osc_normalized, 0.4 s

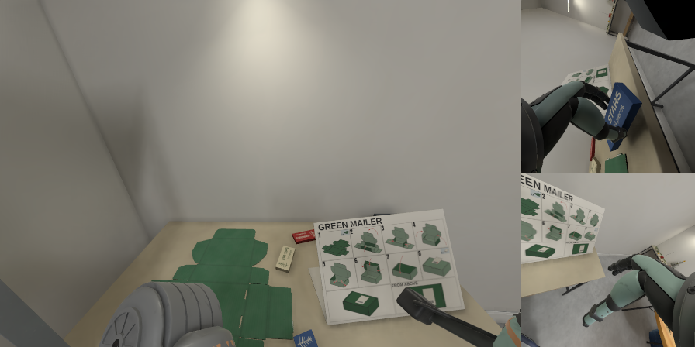R 339 44 341, 0 0 -100, 100 0 0, 81, tips 13 -10 103, 18 89 104, 3 90 105. L 245 220 52, 40 36 -84, -90 32 -29, 48, tips 12 -8 105, 17 -70 105, 3 -67 105. Base. Head 62 21. Camera 91 82 646, 40 82 -40, 88 -47 -9

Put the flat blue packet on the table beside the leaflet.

[0.000, -0.002, 0.000, 0.000, 0.000, 0.000, -1.00, 0.000, 0.000, 0.000, 0.000, 0.000, 0.000, 0.000, 0.000, 0.000, 0.405, -0.298, 0.023, 0.046, 0.091, -0.003, 0.17, 0.000, 0.000, 0.000, 0.000, 0.000, 0.000, 0.000, 0.000, 0.000, 0.000, 0.000, 0.000, 0.000, 0.000]
